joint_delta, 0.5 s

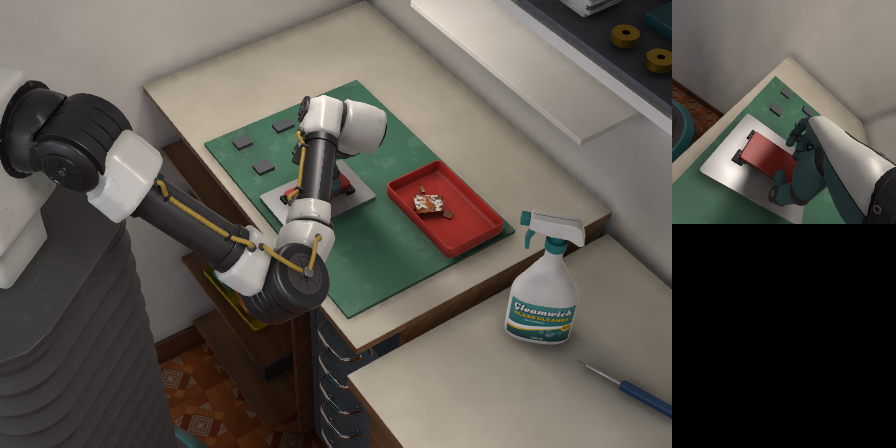R joints 2 48 108 73 -75 -40, 412 -345 944, 0 0 -100, 60 80 0, 24, tips 17 20 107, 17 74 108, 6 44 74, -10 40 66, -21 39 60. Torso joints 442. Base. Camera -760 -795 2172, 64 23 -73, 33 -94 -1

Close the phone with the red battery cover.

R475627549598554549507t499496501i499505500m500500500l500500500 B500500500
